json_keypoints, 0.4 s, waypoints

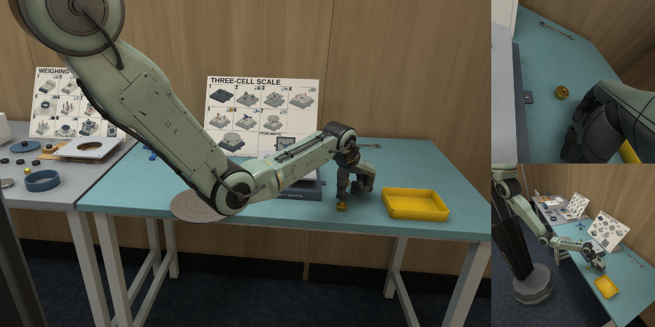R 767 86 848, 0 0 -100, 99 13 0, 9, tips 23 36 129, 23 76 131, 8 52 89, -13 48 79. Base. Camera 19 -536 1405, 47 77 -44, 86 -52 0
{"arm": {"points": [767.2, 86.2, 968.5, 753.2, 84.6, 848.5, 781.5, 88.4, 848.5], "thumb": [22.7, 36.4, 128.5], "index": [23.4, 76.3, 130.7], "middle": [7.6, 51.8, 88.8], "ring": [-13.3, 48.1, 79.1]}, "base": [0.0, 0.0, 0.000]}

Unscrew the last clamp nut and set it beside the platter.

{"arm": {"points": [766.4, 87.3, 999.7, 754.4, 86.5, 879.6, 778.7, 88.7, 879.7], "thumb": [22.7, 38.9, 127.5], "index": [24.4, 72.8, 129.3], "middle": [8.0, 52.4, 87.3], "ring": [-13.3, 48.1, 77.8]}}
